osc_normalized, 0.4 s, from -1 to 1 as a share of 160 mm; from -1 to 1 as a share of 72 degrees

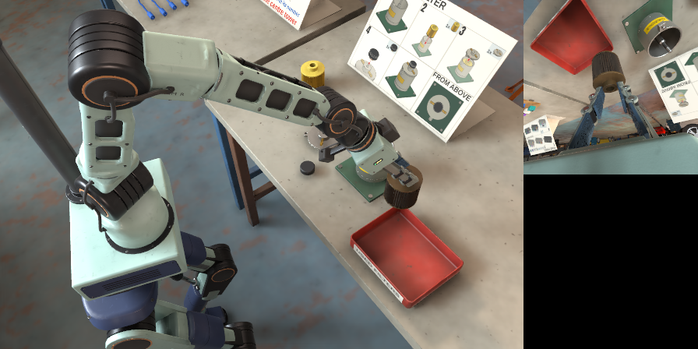R 585 -92 226, 58 -2 -81, 3 100 0, 31. Base. Camera 227 -572 995, 8 59 -80, 96 -27 -10

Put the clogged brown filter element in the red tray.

[-0.066, -0.433, -0.318, 0.003, 0.005, -0.162, 1.00, 0.000, 0.000, 0.000]
